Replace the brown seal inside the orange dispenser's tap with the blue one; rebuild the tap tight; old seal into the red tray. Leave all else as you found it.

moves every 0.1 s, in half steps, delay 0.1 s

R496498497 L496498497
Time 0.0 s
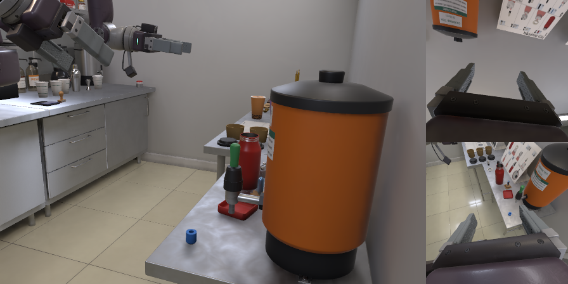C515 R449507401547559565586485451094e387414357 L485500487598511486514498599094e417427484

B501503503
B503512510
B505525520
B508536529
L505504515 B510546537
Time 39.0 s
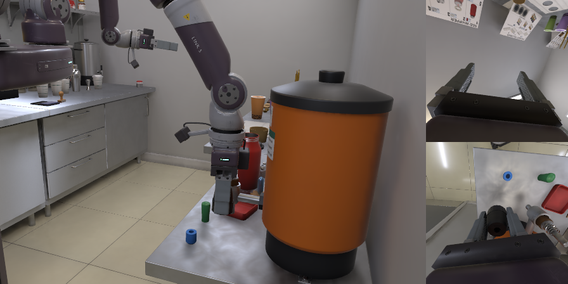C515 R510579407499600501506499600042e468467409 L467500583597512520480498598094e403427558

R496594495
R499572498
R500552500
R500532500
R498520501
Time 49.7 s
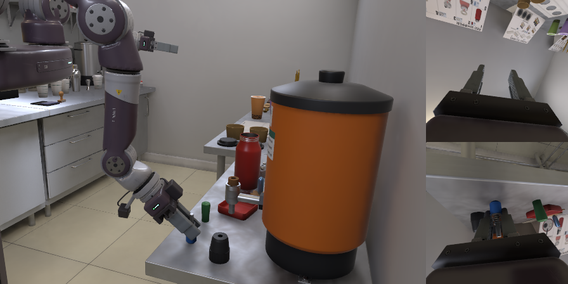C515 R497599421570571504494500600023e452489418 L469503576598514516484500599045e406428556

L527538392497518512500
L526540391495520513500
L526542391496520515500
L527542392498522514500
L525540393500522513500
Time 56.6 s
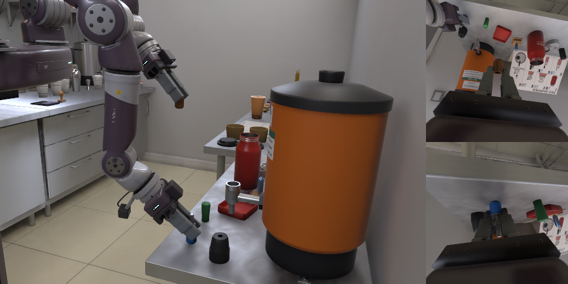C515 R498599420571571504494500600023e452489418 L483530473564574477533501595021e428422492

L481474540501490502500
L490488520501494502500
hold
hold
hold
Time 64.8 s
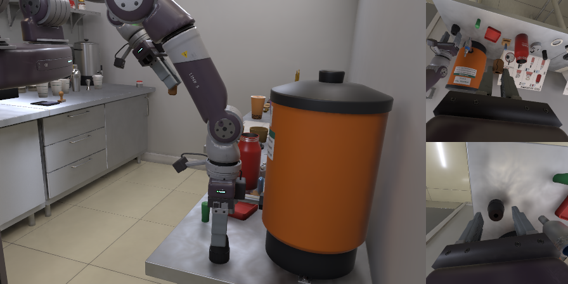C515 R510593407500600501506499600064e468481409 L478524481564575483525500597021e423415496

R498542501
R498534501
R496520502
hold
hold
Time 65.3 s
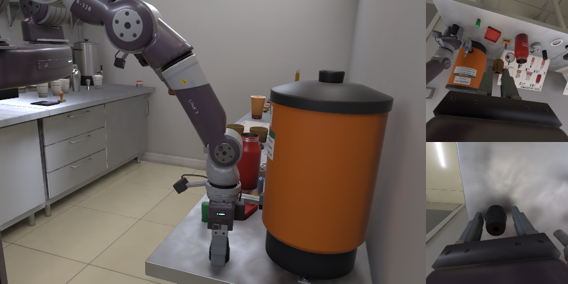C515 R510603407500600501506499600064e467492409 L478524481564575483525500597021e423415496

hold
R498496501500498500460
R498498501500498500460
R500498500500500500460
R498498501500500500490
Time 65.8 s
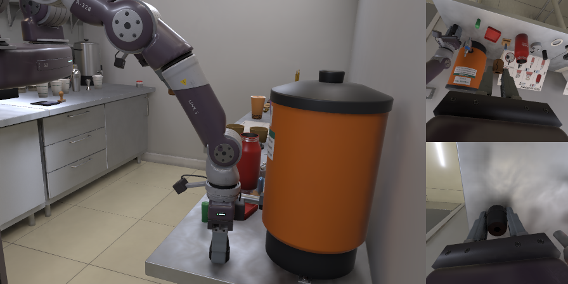C515 R510603407500600501505499600042e467491409 L478524481564575483525500597021e423415496

R498498501500500500490
R498498501500500500490
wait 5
R498478501
R500456504
R499428507500498500500
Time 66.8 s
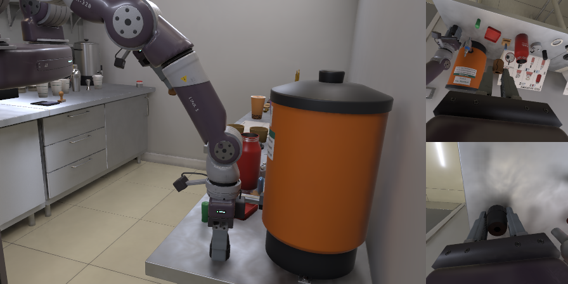C515 R511601407500600501506499600042e467490409 L479524481564575483525500597021e423415496

R498408510
R501394511
R501392511499498503500
R501392511499496503500
R501390513
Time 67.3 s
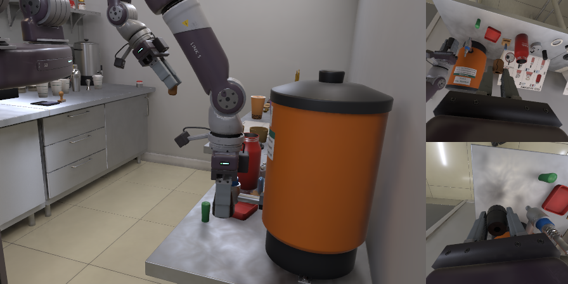C515 R511576409501600500504500600042e467467411 L478524481564575483525500597021e423415496

R504394522501496502500
R508404536501492502500
R515432561501484502500
R521464583500480500500
R518496580500482500500
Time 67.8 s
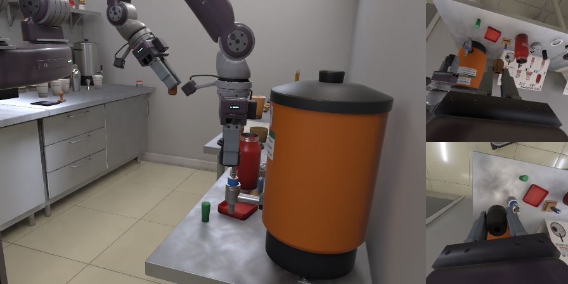C515 R514554419500600500495500600042e463449416 L478524481564575483525500597021e423415496

R514516562500486500500
R506536532
R501548511
R498548501
R497540499
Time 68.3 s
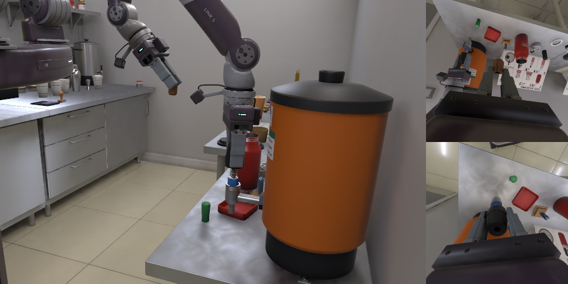C515 R517562430499600500487500599042e465457423 L478524482564575483525500597021e423415496

R497522499
hold
hold
hold
hold
R498498501
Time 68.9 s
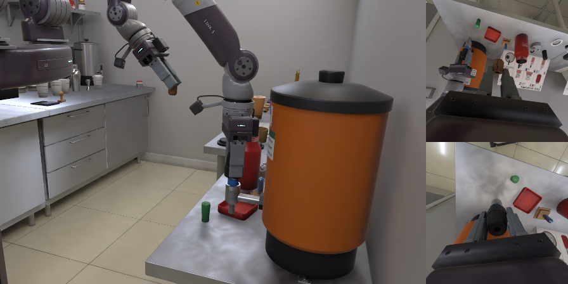C515 R517566430500600500487500599042e466461423 L478524482564575483525500597021e423415496

R498502501
R497506499
R497508499
R497510499
R497510499
R497510499
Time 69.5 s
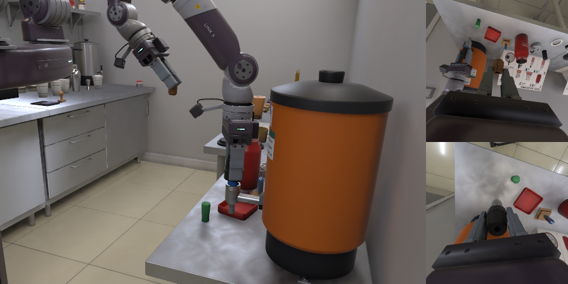C515 R517568430500600500487500599042e467463423 L478524482564575483525500597021e423415496

R498508501
R498508501
R497508499
R497508499
R498504501
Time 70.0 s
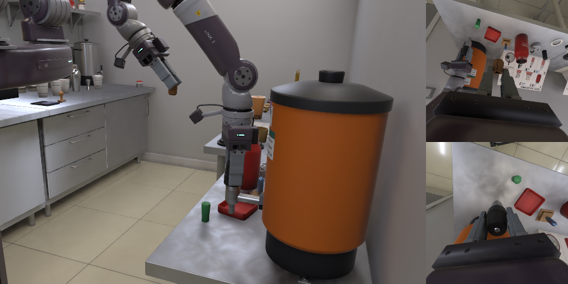C515 R517571429500600500487500599042e467465423 L478524482564575483525500597021e423415496

R498502501
hold
hold
hold
R499500503500506500500
R499500503500540500500
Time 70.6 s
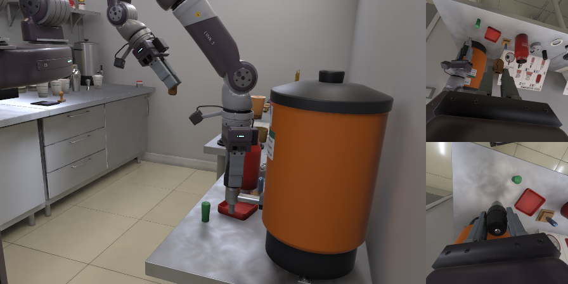C515 R517571429500600500487500599042e467466423 L478524481564575483525500597021e423415496

R499500503500578500500
R499500503500596500500
R499500503500600500500
R498500501498600501500
R498500501498600501500
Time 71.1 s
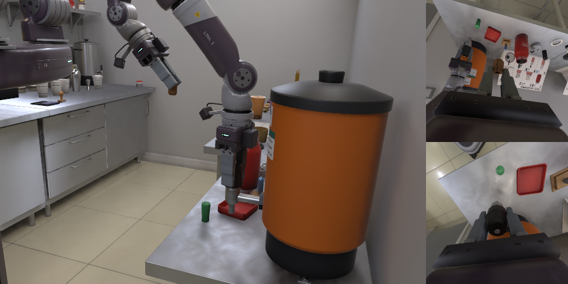C515 R517571430500600501557499582042e467466423 L478524481564575483525500597021e423415496

R498500501498600501500
R498500501499600503500
R498500501499600503500
R498500501499600503500
R498500501499600503500
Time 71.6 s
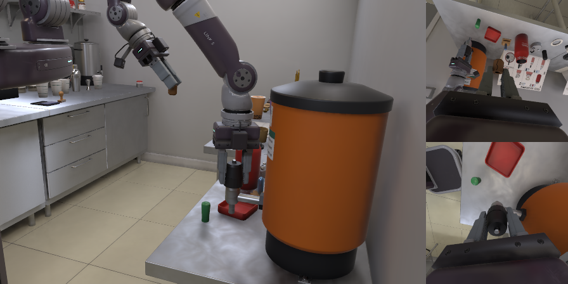C515 R517571430501600501600499505042e467466423 L478524482564575483525500597021e423415496

R498500501499598503500
R498500501501598502500
R496500502501594502511
R496500500501560502500
hold
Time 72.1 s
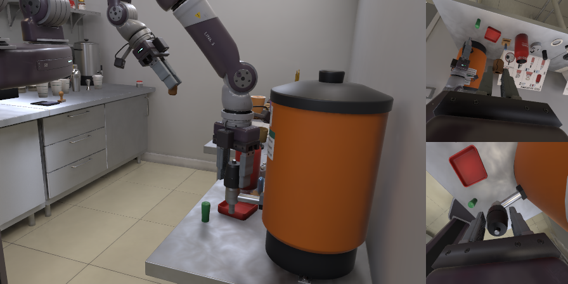C515 R517572430500600500568500427053e467466424 L478524482564575483525500597021e423415496

hold
R498498501500492500500
R498498501500454500500
R498498501500412500500
R498498501502390499500
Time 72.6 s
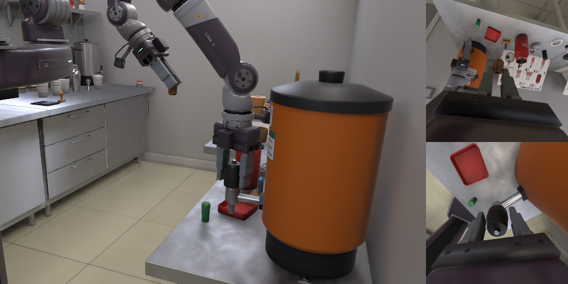C515 R517572430500600500581500441053e467466423 L478524482564575483525500597021e423415496

R498498501502386499500
R497498499502386499500
R497496499499386498500
R497496499499386498500
R498498501500386500500
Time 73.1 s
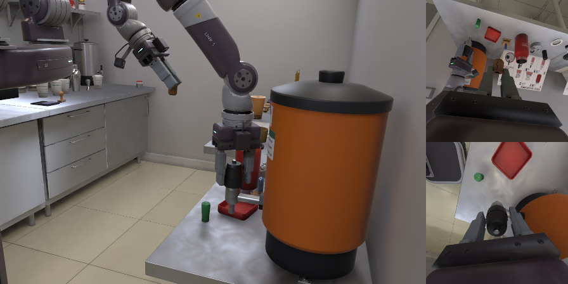C515 R517572430500600500592500540053e467466423 L478524481564575483525500597021e423415496

R498498501502386499500
R498498501502386499500
R497498499500388500500
R497498499500388500500
R498498501500386500500
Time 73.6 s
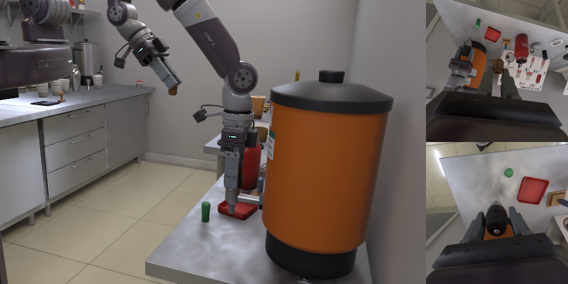C515 R517572430500600500511500599053e467466423 L478524482564575483525500597021e423415496

R498498501500386500500
R496498502502386499500
R498498501502386499500
R497498499499386498500
R497496499499386498500
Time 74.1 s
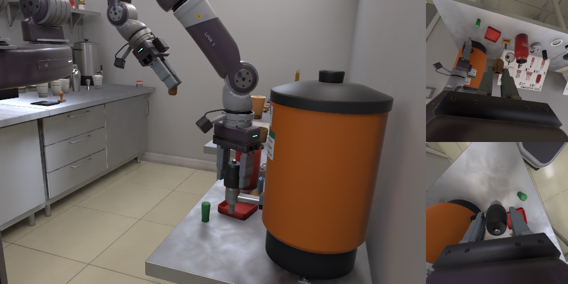C515 R517572430500600501420499559053e467466423 L478524482564575483525500597021e423415496

R498496501502388499500
R498498501502388499500
R497498499499386498500
R497498499499394498500
R498498501500432500500
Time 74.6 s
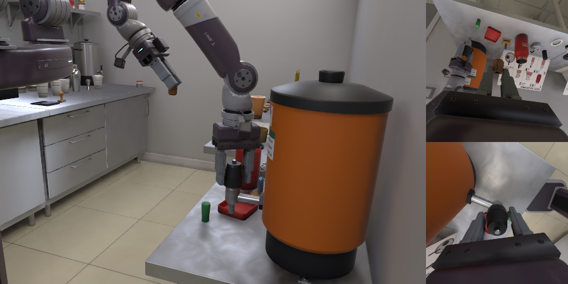C515 R517571430500600500408500461053e467466423 L478524481564575483525500597021e423415496

hold
hold
R498498501500500500460
R498498501500500500460
R497498499500500500460
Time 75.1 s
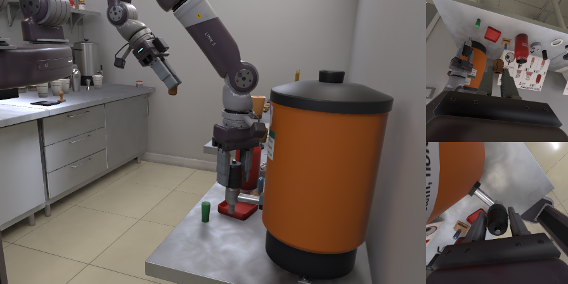C515 R517572430499600500418500443041e467466424 L478524481564575483525500597021e423415496

R498498501501502497490
R498498501501508497490
R498498501500546500490
R498498501500588500500
R498498501500610500500
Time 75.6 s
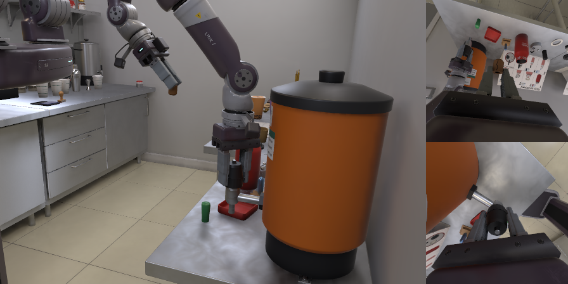C515 R517572430500600500407500463041e467466423 L478524481564575483525500597021e423415496

R498498501500614500500
R498498501498614501500
R498498501498614501500
R496498502498612501500
R496498502498614501500
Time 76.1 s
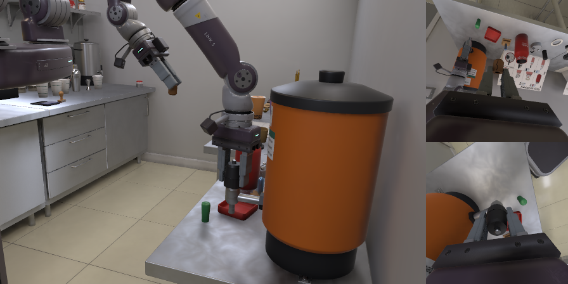C515 R517572430500600501421500562041e467466423 L478524481564575483525500597021e423415496

R496498502499614503500
R496498502499614503500
R496498502499612503500
R496498502499614503500
R496498502499614503500
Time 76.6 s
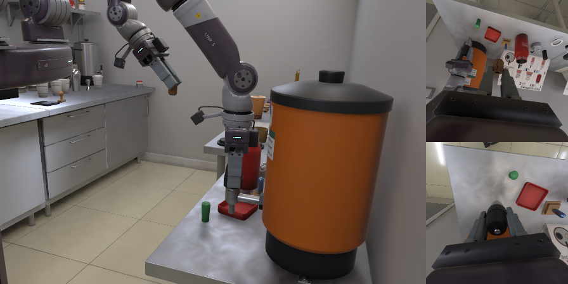C515 R517572429500600501514499599041e467466423 L478524481564575483525500597021e423415496

R495498503499614503500
R495498503499614503500
R495498504499612503500
R497498504499614503500
R497498504499614503500
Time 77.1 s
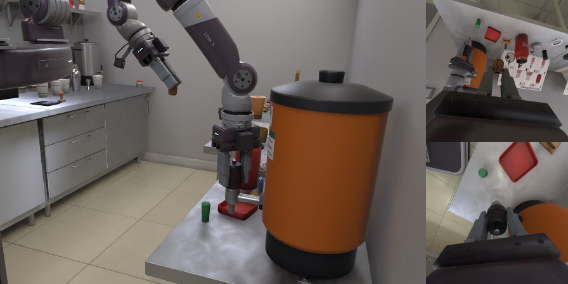C515 R517572429501600500593499538041e467466423 L478524481564575483526500597021e423415496

R497498504499614503500
R497498504499614503500
R497498504501614502500
R497498504501606502511
R497498504501568502500
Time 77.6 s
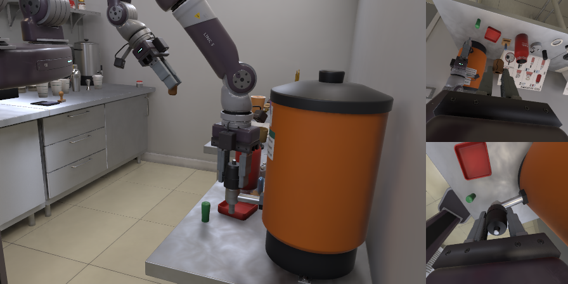C515 R517572429501600500579499439041e467466423 L478524481564575483525500597021e423415496

hold
R498498501
hold
hold
hold
R498498501500454500500
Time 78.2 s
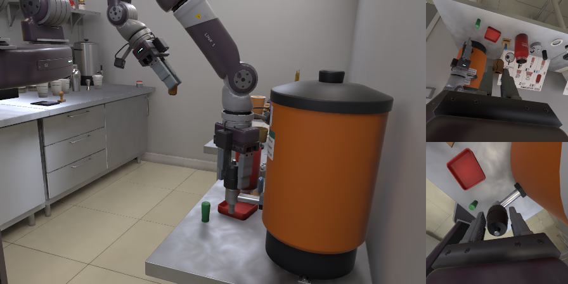C515 R517572430500600500566500425052e467466423 L478524482564575483525500597021e423415496

R498498501500408500500
R498498501502388499500
R497498499502386499500
R497498499500386500500
R496498500500386500500
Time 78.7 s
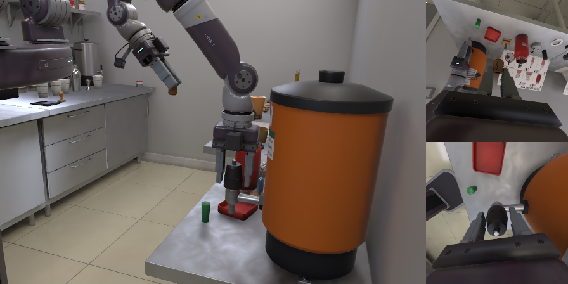C515 R517572430500600501599500489052e467466423 L478524482564575483525500597021e423415496

R496498502502386499500
R498498501502388499500
R498498501500386500500
R497498499500386500500
R497498499502386499500
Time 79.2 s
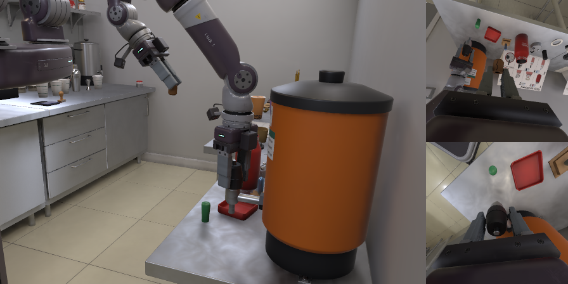C515 R517572430500600500559500581052e467466423 L478524482564575483525500597021e423415496

R498498501502386499500
R498496501499388498500
R498496501499388498500
R498498501500386500500
R497498499502386499500
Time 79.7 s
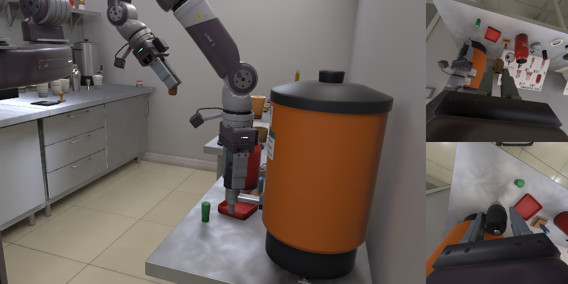C515 R517572430500600500460500592052e467466424 L478524482564575483525500597021e423415496

R497498499502386499500
R497498499500388500500
R498498501499388498500
R498498501501386497500
R498498501502386499500
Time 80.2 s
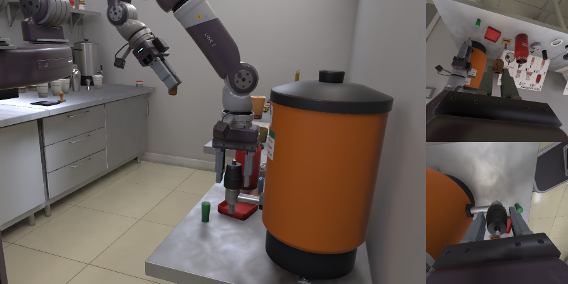C515 R517572430500600500401500512052e467466423 L478524481564575483525500597021e423415496

R498498501500394500500
R497498499500432500500
hold
hold
R498498501499500498460
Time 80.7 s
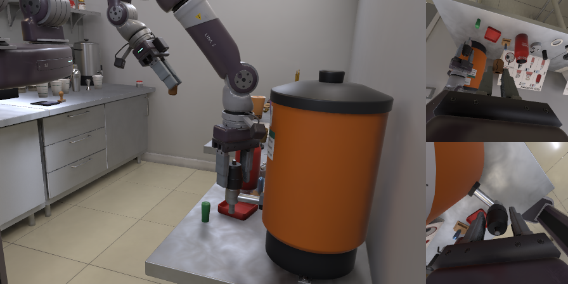C515 R517572430499600501418500443052e467466423 L478524482564575483525500597021e423415496

R498498501499500498460
R498498501500500500460
R498498501500500500490
R498498501500508500490
R498498501500548500490
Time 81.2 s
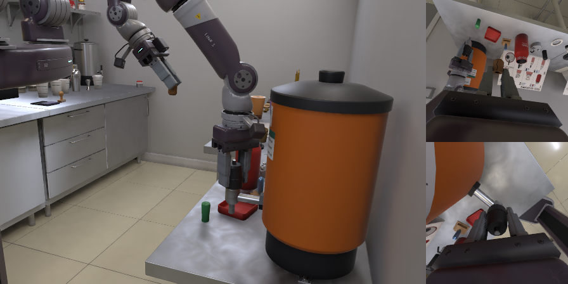C515 R517572429500600500418500443042e467466423 L478524481564575483525500597021e423415496

R498498501500590500500
R498498501500610500500
R498498501500612500500
R498498501498612501500
R498498501498614501500
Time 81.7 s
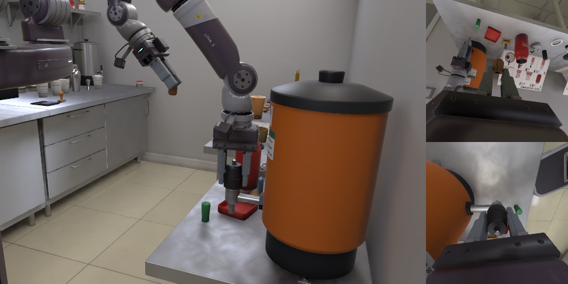C515 R517572430500600501403500524042e467466423 L478524481564575483525500597021e423415496

R496498502501614502500
R496498502501614502500
R496498502501614502500
R496498502501614502500
R496498502501612502500
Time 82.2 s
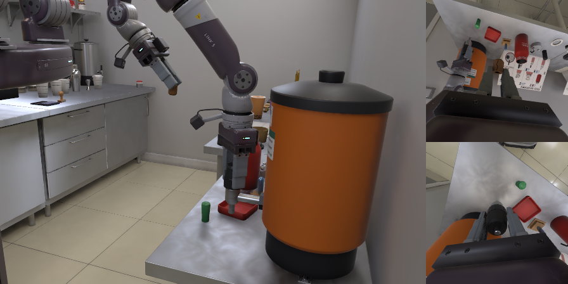C515 R517572429500600500473500596042e467466423 L478524481564575483525500597021e423415496

R496498502501612502500
R496498502501614502500
R496498502501616502500
R496498502500614500500
R497498504498614501500
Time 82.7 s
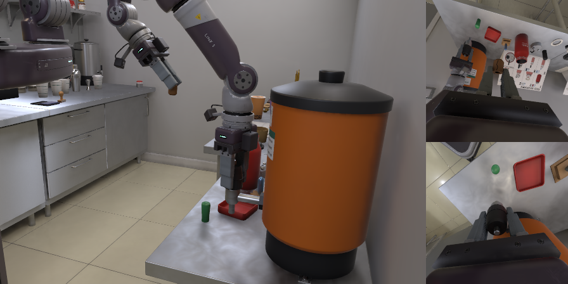C515 R517572429500600500569499572042e467466423 L478524481564575483525500597021e423415496

R497498504499614503500
R497498504501614502500
R497498504501614502500
R497498504499614503500
R497498504499614503500
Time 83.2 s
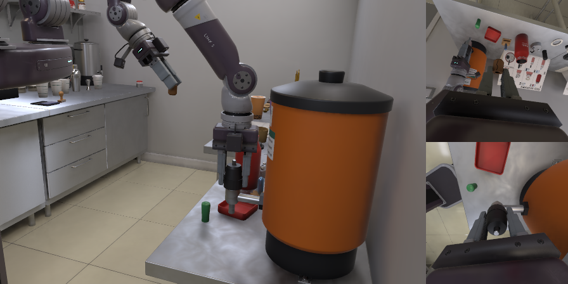C515 R517573429501600500597499476042e467466423 L478524481564575483526500597021e423415496

R497498504501606502511
R497498504501568502500
hold
R498498501500504500500
R497498499500492500500
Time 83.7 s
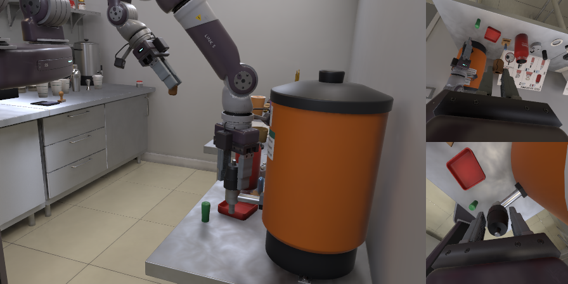C515 R517573430500600500565500424053e467467424 L478524482564575483525500597021e423415496

R497498499500452500500
R498498501502412499500
R498496501502390499500
R497496499500386500500
R497498499500386500500
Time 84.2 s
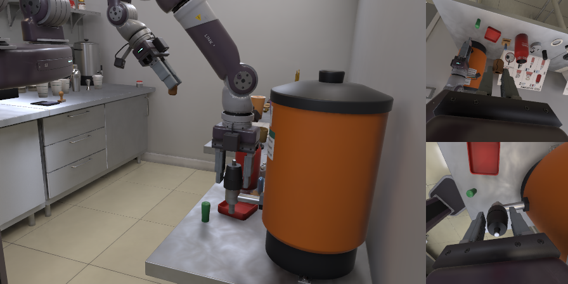C515 R517572430500600500598500479053e467467423 L478524482564575483525500597021e423415496

R498498501502386499500
R498498501502386499500
R498498501502388499500
R497498499500386500500
R497498499499386498500
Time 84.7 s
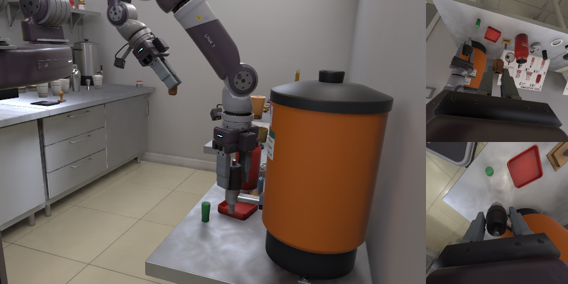C515 R517573430500600501568500574053e467467423 L478524482564575483525500597021e423415496

R498498501502386499500
R498498501502386499500
R497498499500386500500
R497498499500388500500
R498498501500388500500
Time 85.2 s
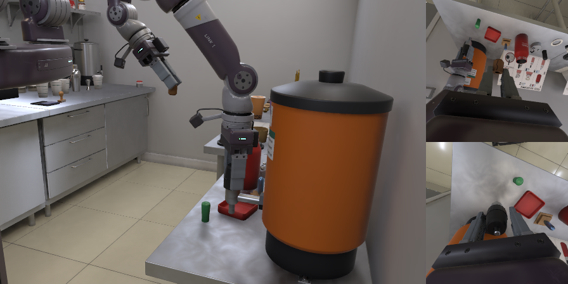C515 R517573430500600500470500595053e467467423 L478524482564575483525500597021e423415496

R498498501501386497500
R498498501501386497500
R497498499500386500500
R497498499500386500500
R498498501502388499500
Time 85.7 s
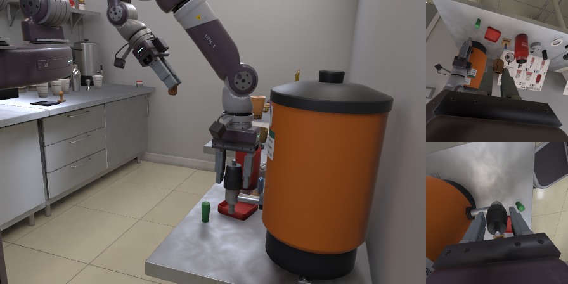C515 R517573430500600500402500522053e467467423 L478524482564575483525500597021e423415496

R498498501502386499500
R498498501499394498500
R498498501499434498500
R498496501500476500500
hold
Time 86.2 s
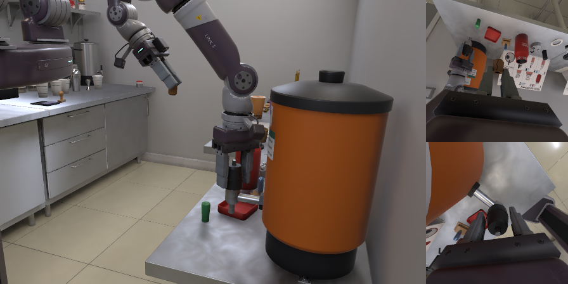C515 R517573430500600500417500443053e467467424 L478524482564575483525500597021e423415496

R497498499500500500460
R497500499500500500460
R498498501500500500460
R498498501501502497490
R498498501501502497490
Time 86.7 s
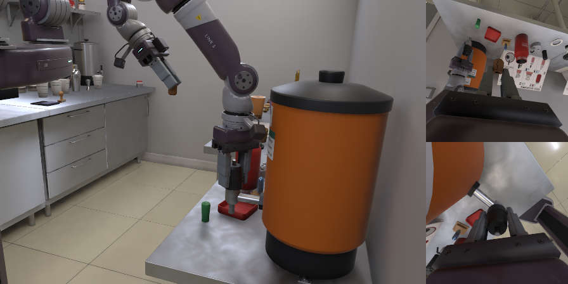C515 R517573430499600500418500443042e467467423 L478524481564575483525500597021e423415496

R498498501500500500490
hold
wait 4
R498498501500546500500
R498498501500592500500
R498498501500612500500
